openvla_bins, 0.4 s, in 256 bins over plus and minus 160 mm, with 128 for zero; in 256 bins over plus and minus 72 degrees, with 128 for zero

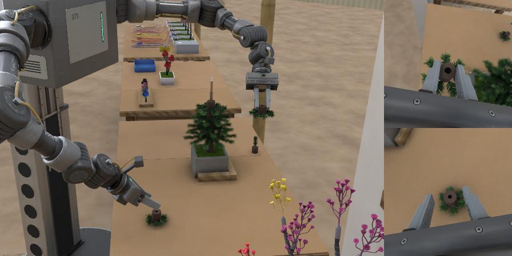R -120 212 1350, 62 47 63, 52 35 -78, 50. L 244 -78 1602, -4 91 -42, -100 -3 4, 26. Base. Camera 808, 2 -92 -39

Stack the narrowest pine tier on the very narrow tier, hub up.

128 128 128 128 128 128 117 103 60 115 128 131 130 0 128 128 128
